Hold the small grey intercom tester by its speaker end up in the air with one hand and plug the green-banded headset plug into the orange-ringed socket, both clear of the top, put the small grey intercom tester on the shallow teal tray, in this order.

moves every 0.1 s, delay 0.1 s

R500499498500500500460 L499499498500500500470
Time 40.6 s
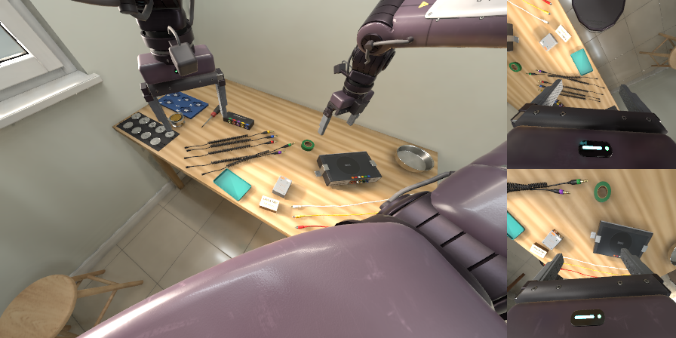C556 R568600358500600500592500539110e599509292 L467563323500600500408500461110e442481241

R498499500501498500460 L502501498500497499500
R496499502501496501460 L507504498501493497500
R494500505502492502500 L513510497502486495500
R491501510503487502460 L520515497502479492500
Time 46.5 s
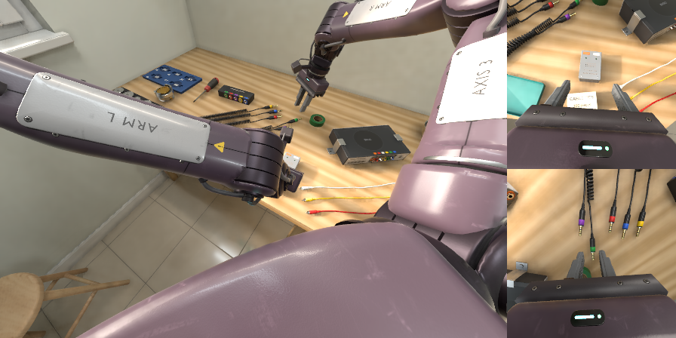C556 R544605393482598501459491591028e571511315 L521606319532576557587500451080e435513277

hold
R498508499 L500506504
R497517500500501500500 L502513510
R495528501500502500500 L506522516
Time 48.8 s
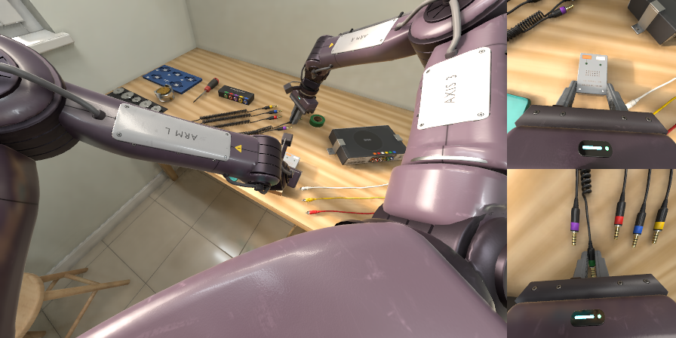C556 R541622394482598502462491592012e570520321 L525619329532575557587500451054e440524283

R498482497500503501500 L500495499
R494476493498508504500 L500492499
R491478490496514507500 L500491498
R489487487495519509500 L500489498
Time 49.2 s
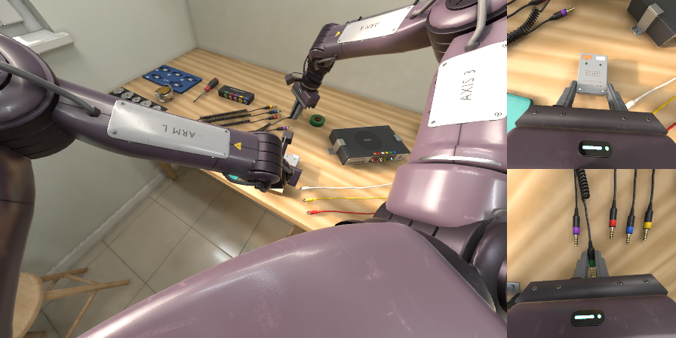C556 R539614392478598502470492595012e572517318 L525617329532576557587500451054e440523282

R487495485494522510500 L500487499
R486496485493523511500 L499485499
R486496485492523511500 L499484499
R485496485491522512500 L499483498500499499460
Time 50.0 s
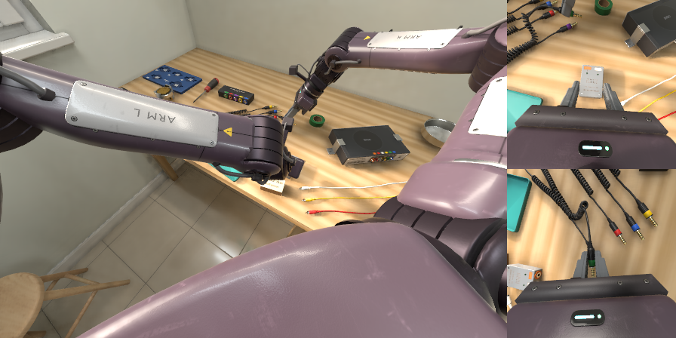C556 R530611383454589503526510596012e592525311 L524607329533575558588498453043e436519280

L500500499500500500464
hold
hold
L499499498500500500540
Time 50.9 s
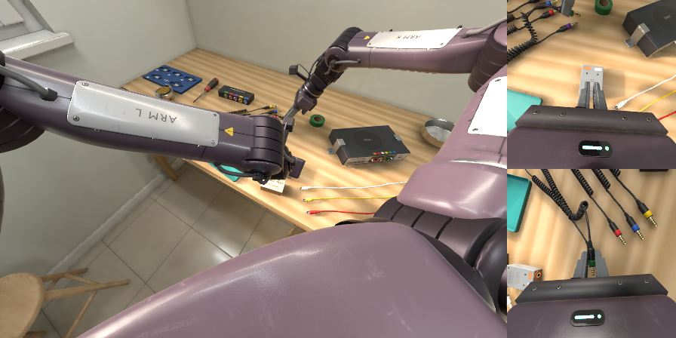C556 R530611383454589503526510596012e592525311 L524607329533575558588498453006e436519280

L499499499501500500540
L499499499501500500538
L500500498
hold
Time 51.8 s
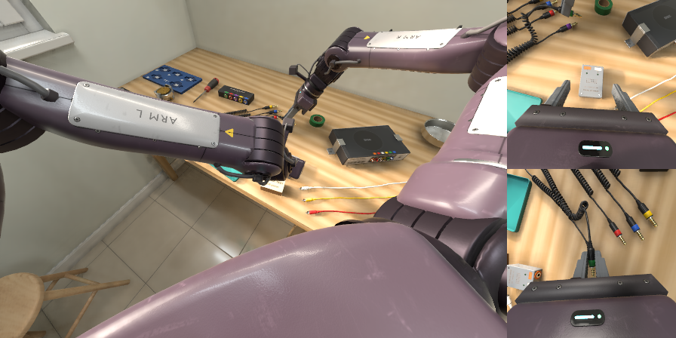C556 R530611383454589503526510596012e592525311 L524607329533575558588498453080e436519280

L500522499500502502500
L500523498
L500517498500501501500
L499510498
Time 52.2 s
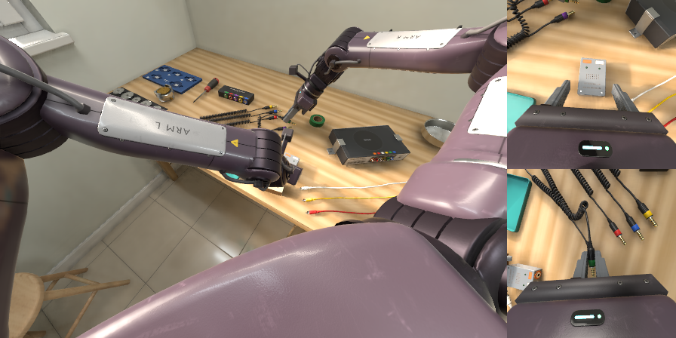C556 R530611383454589503526510596012e592525311 L525616329532575557587499451080e438523282

L499503498500501500500
hold
hold
L500499499
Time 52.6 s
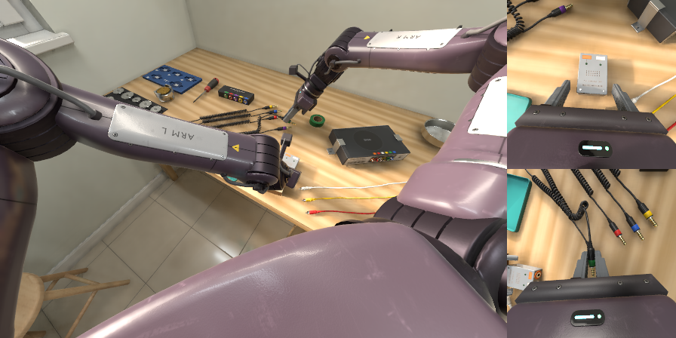C556 R530611383454589503526510596012e592525311 L524619329533576557587500450080e439525283

hold
hold
L500499499
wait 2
L500500499501500500460
L500500499501500500460
L499499499500500500460
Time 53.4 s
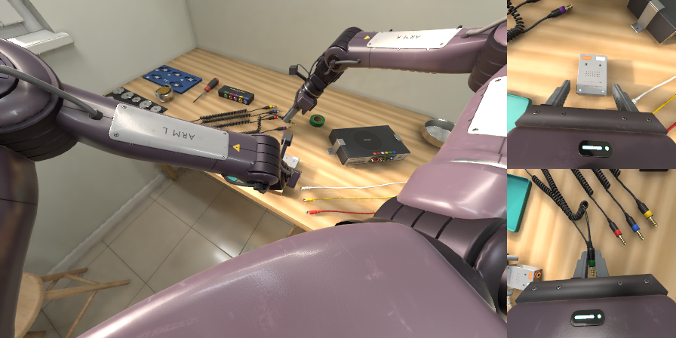C556 R530611383454589503526510596012e592525311 L525619329533575557587500450080e439525283

L499499499500500500460
L500499499500500500460
L500499499500500500490
L500499499500500500490
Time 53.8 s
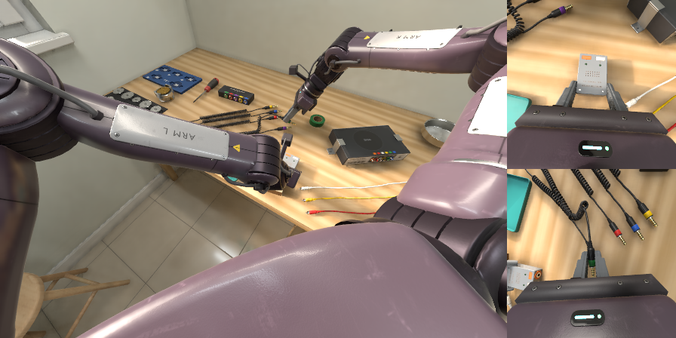C556 R530611383454589503526510596012e592525311 L525619329532576557587500450054e439525283

R497498497498503500500 L500496499500500500490
R495496494496507501500 L500491499
R491494490494511502500 L499483498
R487493487491516503500 L499477498501499499500
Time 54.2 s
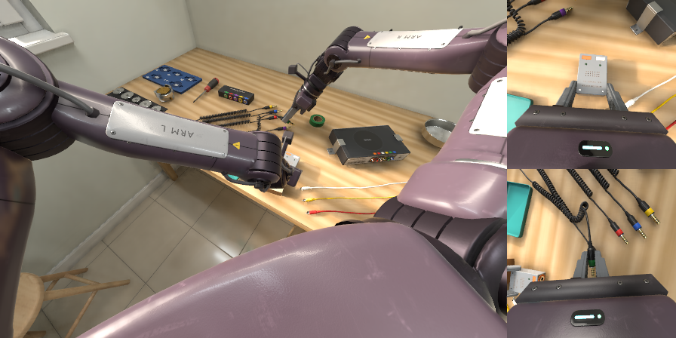C556 R528610381453588503533515593012e592525311 L525617329532576557587500450054e439524282

R484492485489520504500 L497474499500497497500e492488494
R482492484488522505500 L494473499500494494500
R481491484487522506500 L490480498499490490500
R481491484487521507500 L488488498498486487500
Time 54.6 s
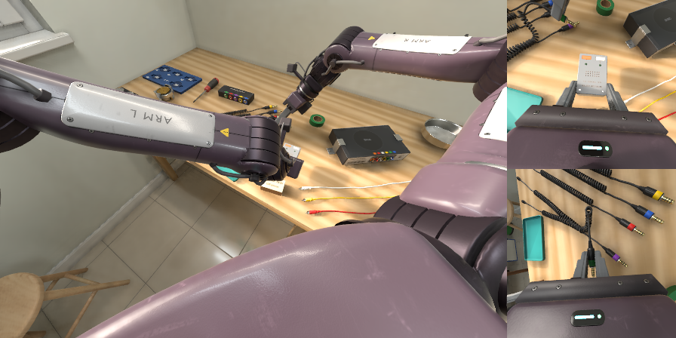C556 R521607375448585503558532575012e596528309 L523605329533574559590494456054e435519280

R481492485487521507500 L487492497498485486500
R482492486487522508500 L487492497498485486500
R482491485487521509500 L486491497498485486500
R482491486487521509500e509507493 L487491496497484487500
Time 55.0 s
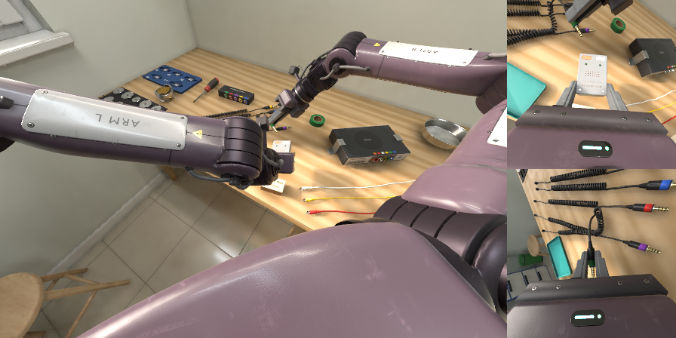C556 R513604369440580505573552543012e601533306 L517602328535569564594473478054e426521279

R483493487488519509500e506504494 L486492496496484488500
R484493488489517508500e506506495 L487492497496485488500
R488495491491513506500e505508497 L490494504497489491500
R493497494494508504500 L492496512498493495500
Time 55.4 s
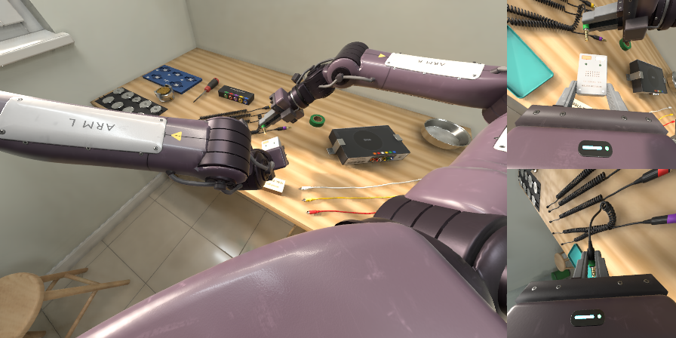C556 R506601364432573509574567512012e605536303 L512599328532566568589455502054e420524279

R496498497 L496498513
R498498499500501501500 L499498508501499500500
L499498504
hold
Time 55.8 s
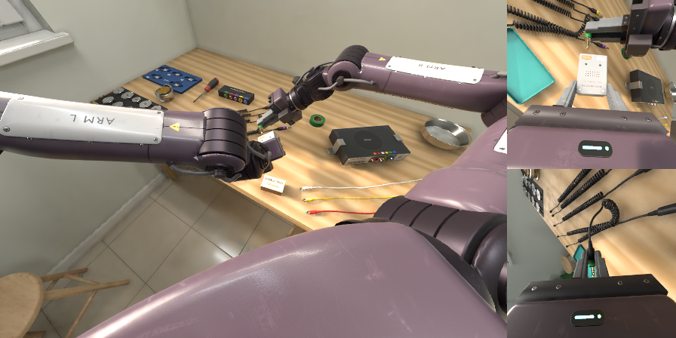C556 R504600364431571510572569505012e606538302 L510598333530566568588453507054e419525278

R500499498
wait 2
R500499497
R501499494
R501500493501500500500
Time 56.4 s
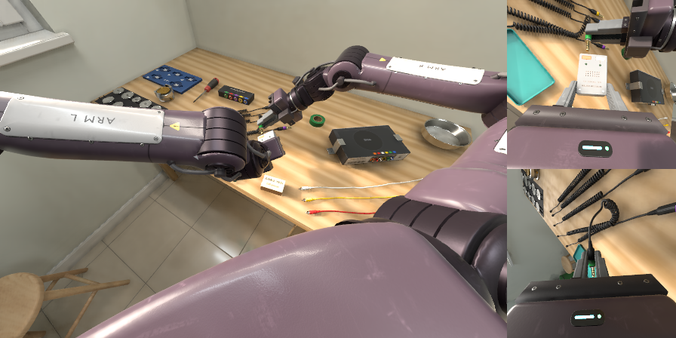C556 R504600363431571510572569505012e606538302 L510598333530566569588453507054e419525278

R500500493
R500499493 L500499499
R500499493
R500499493
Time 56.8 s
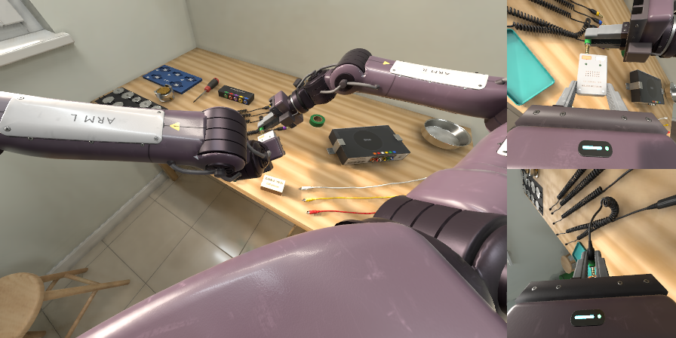C556 R505601361431571511572569506012e608540300 L510598333530566569588453507054e419525279

R500499493
R500499495
hold
hold
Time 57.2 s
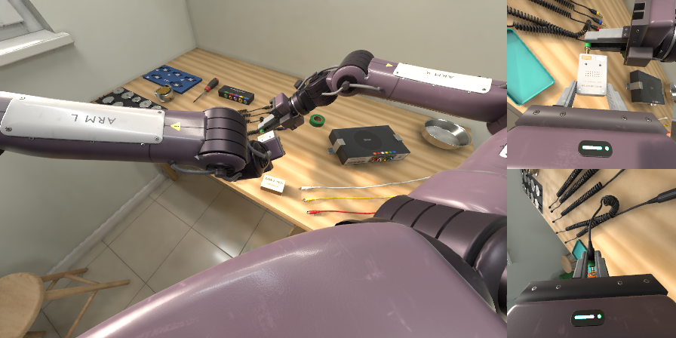C556 R505601359431571511572569506012e609541299 L510598333530566569588453507054e419525279

R500499495
R500499491 L499499500
R500499489
R500499489 L499499502
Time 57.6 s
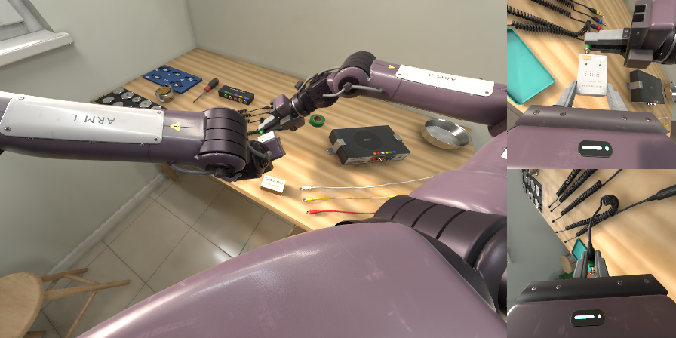C556 R505601357431571512572569506012e609541298 L510598333530566568588453507054e419525279

R500499490 L499499503
R499499488 L498499505
R499499486498498500500 L498498507502499500500
R499500485 L498498508
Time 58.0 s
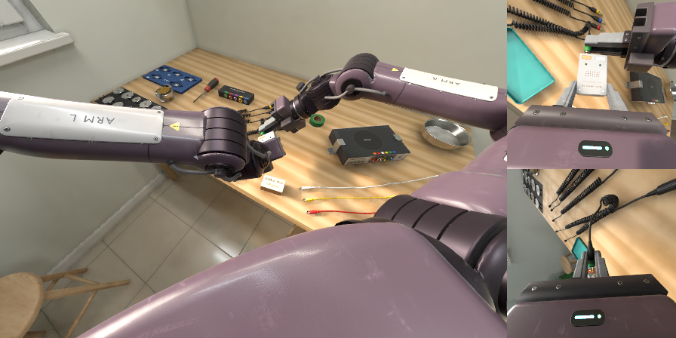C556 R506600355431571513572569506012e611543296 L510598332531567568588453506054e419525278

R500500485 L498498509
R499500485 L498498509503499499500
R498500486497497500500
hold
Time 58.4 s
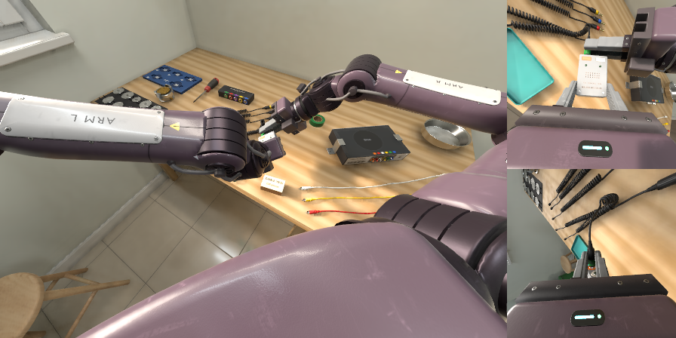C556 R506600353431571513572569506013e611544295 L511598333531566568588453506054e419525279

R498501493 L497499507502499500500
R498500497498499500500 L497499504501499500500e502498500
R499500501 L498499500
R499499503500500500500 L499499497500499500500
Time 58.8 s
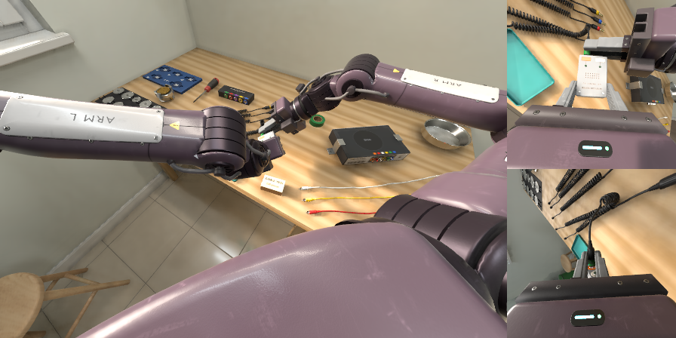C556 R505601354431571511572569506012e611543296 L510598333531567568588453506054e419525278

R500499504 L500499496
L500499495500500500500
hold
hold
R500499499500500500500
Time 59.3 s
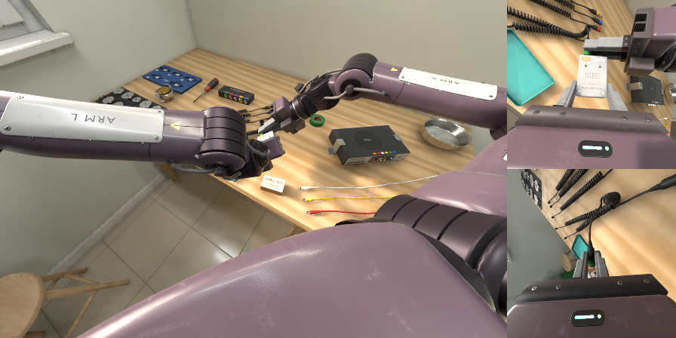C556 R505601354431571510572569506012e610542297 L510599334530566568588453507054e419525278

hold
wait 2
R500499499500500500500
hold
hold
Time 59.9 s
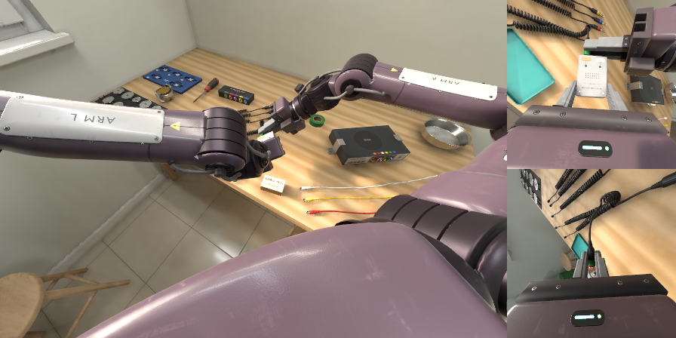C556 R505601353431571510572569506012e610542296 L510599333530567568588453507054e419525278

hold
hold
R500499499
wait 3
R499499499500500500528
hold
hold
R500499499
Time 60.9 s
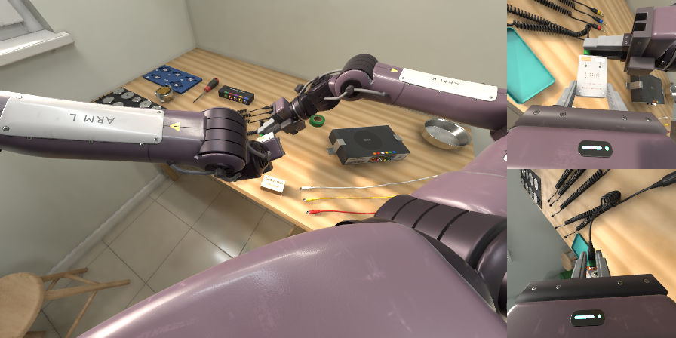C556 R505601353430571510572569506023e610543296 L510599333530567568588453507054e419525278

hold
hold
R501497500501501500500
R506493502501502500500
R512487502501501500500
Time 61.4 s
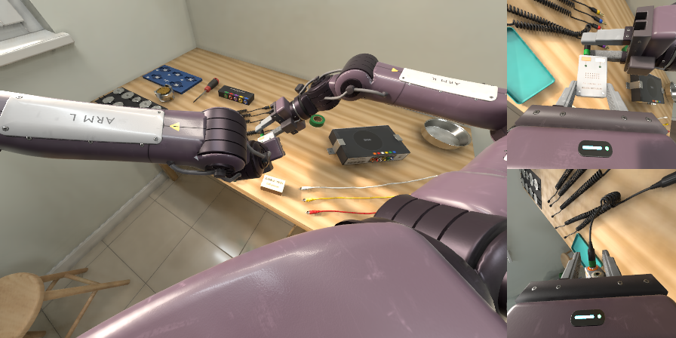C556 R505601354431571510572569506040e611543296 L510599333531567568588453507054e419525278

R518479500
R523470499 L498499499501501501500
R524464501 L493500499503504503500
R522463504 L486501498504508505500
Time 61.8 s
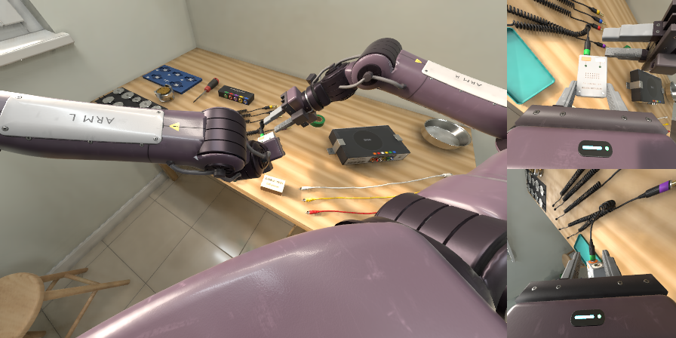C556 R513592355430571512572569506040e614547291 L510599333531567568588453506054e419525278

R519464505 L478503498506513508500
R515469505500500499500 L472506498507517510500
R510477503 L469506499508519511500
R506486501 L468506499508519512500
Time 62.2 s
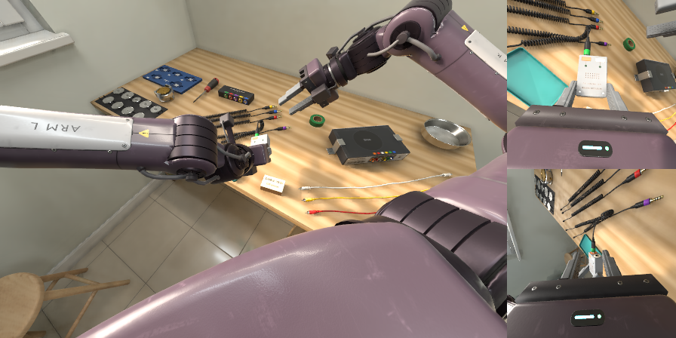C556 R522577357431571512572569506040e614546290 L501601332536565567592464486054e408524273

R502494500 L467507499508519513500e475496478
L467507499507519513500
R500499499 L466507499507518512500
L468506499506516510500
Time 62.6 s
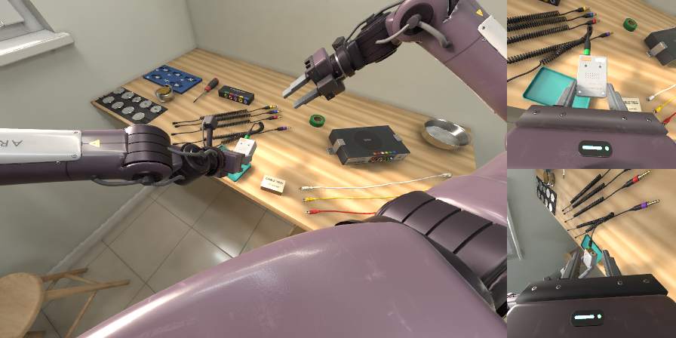C556 R524573358431571512572569506040e614545291 L487604333542566562588485455054e396522263

L477505499504512508500
L486502500503507505500
L493500500502503502500
hold
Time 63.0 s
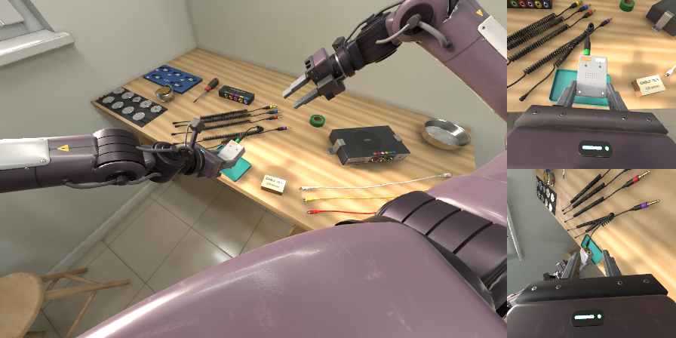C556 R524573358431571512572569506040e614545291 L477607333546567558579499439054e390523256

L499499499500500500500
hold
hold
L498505500502500499500
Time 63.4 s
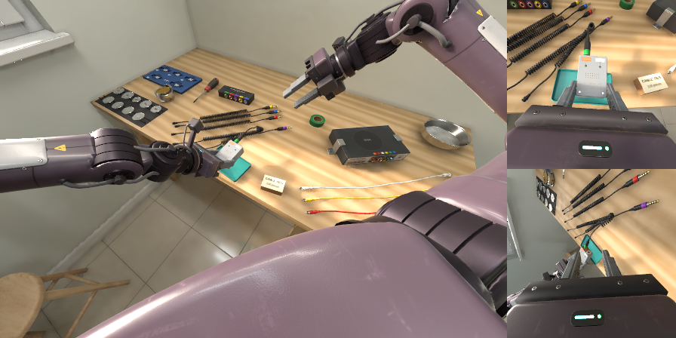C556 R524573358431571512572569506040e614545291 L476607333546568558579500438054e389523255

L497512501
L497515501
L498514499501500499500
L498512498e496516502
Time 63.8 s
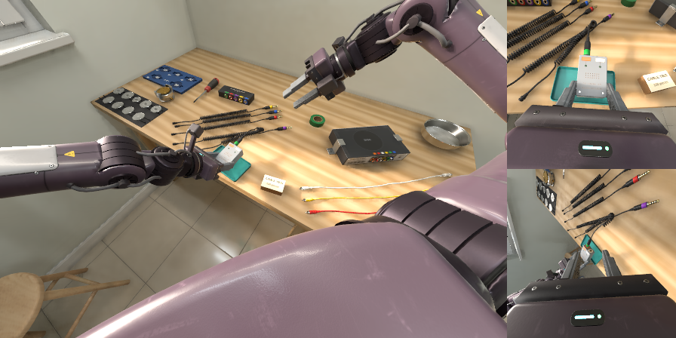C556 R524573358431571512572569506040e614545291 L475612334546567558578500438054e388526257

L498508498e494516500
L498505496500500500500e497508500
L497502496498500501500e501501501
L499501497496500503500
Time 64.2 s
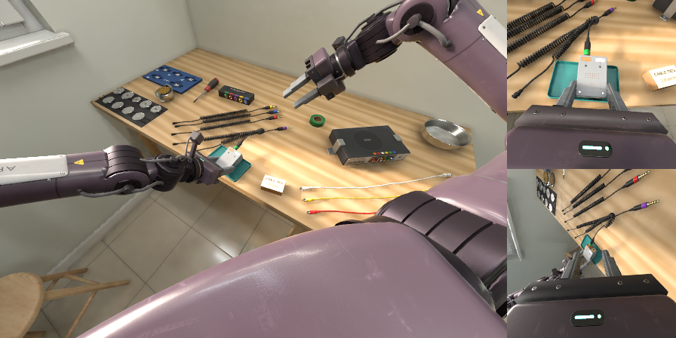C556 R524573358431571512572569506040e614545291 L474617333546566559579500438054e387531257

L500501499495500504500
L501501500495500504500
L500501500495500504500
hold
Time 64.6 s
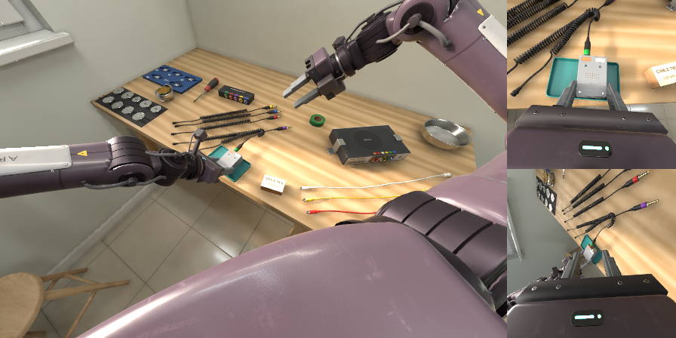C556 R524573358431571512572569506040e614545291 L474617333543573553578499438054e390529259

L499500499
hold
hold
hold
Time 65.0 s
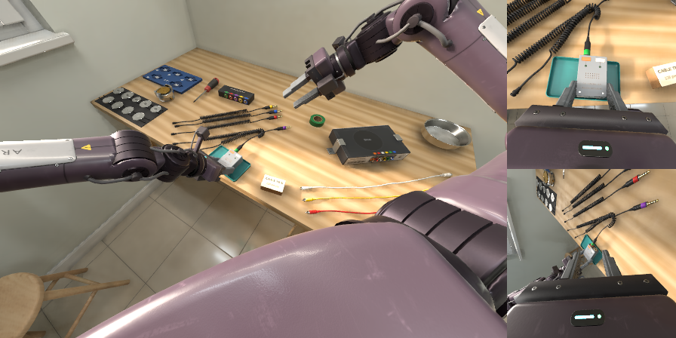C556 R524573358431571512572569506040e614545291 L474618333541575551578500438054e391528260

L500500499500500501524
hold
hold
hold
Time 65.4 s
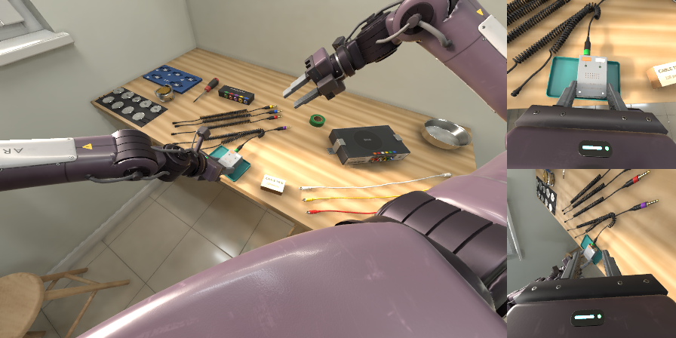C556 R524573358431571512572569506040e614545291 L474618333540576551578500438056e391527261

hold
hold
L499497498
L498492497
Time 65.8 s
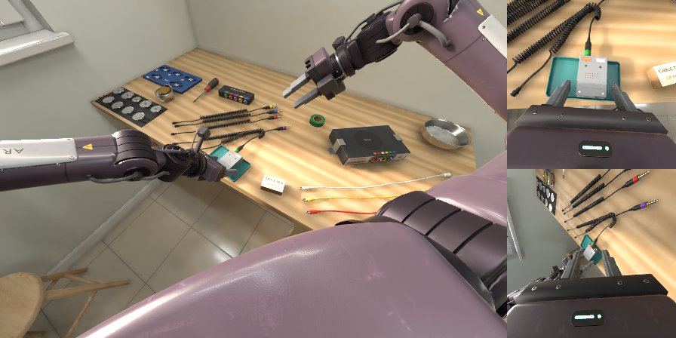C556 R524573358431571512572569506040e614545291 L474618333541576551578500438078e391527261

L497483495
L495473492
L494465488503500499500
L496460482507500498500e487486472
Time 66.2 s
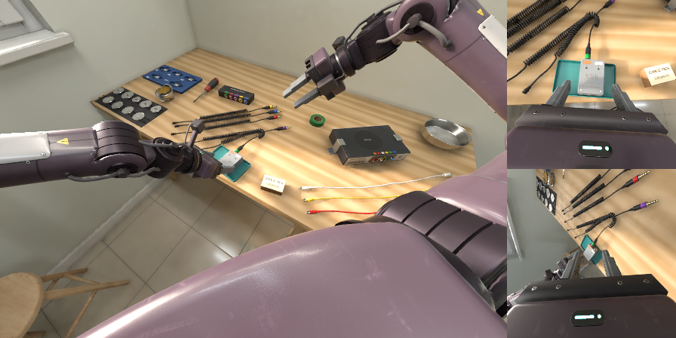C556 R524573358431571512572569506040e614545291 L473609331541575552578500438078e389524257

L496459479510500497500e485489467
L497461479511500497500e486493467
L498468482509500498500
L499478487506500499500
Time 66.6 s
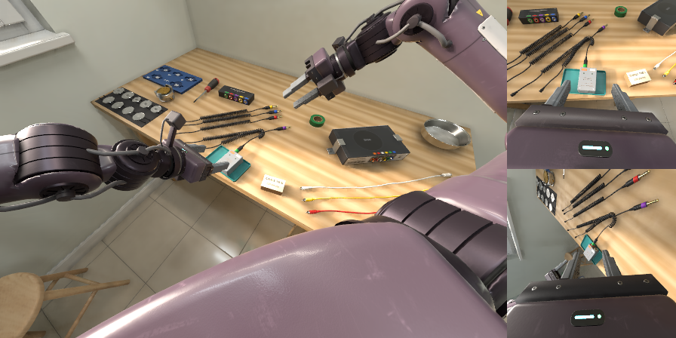C556 R524573358431571512572569506040e614545291 L471593323543566561579506438078e383519242

L500487492504500499500
hold
hold
hold
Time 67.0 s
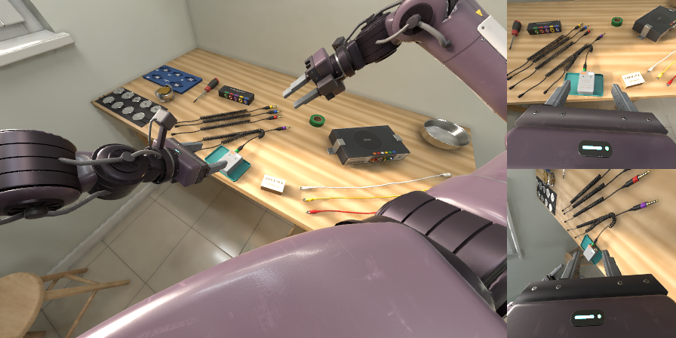C556 R524573358431571512572569506040e614545291 L471587320544561566579509439078e380519236

hold
hold
hold
L499499499
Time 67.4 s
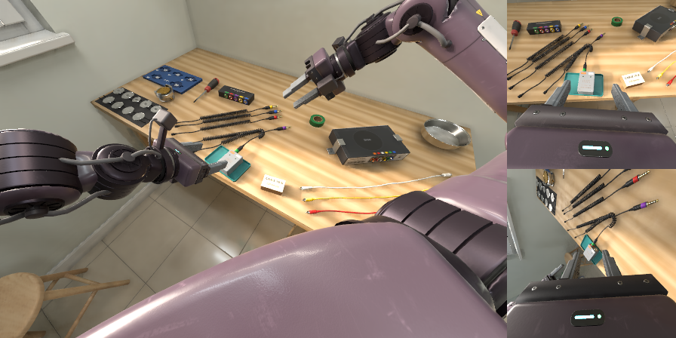C556 R524573358431571512572569506040e614545291 L471587320544561565579509439078e380519236

hold
hold
hold
hold
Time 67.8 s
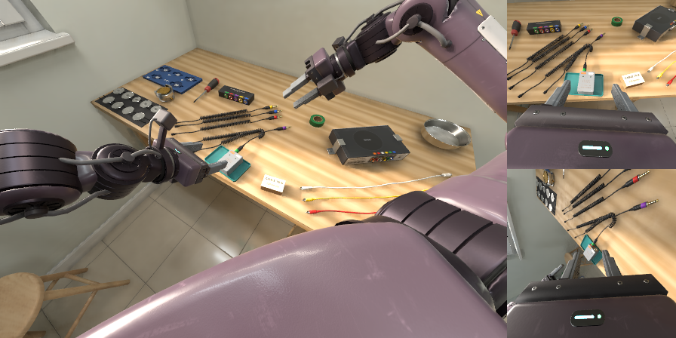C556 R524573358431571512572569506040e614545291 L471587320544561565579509439078e380519236

done
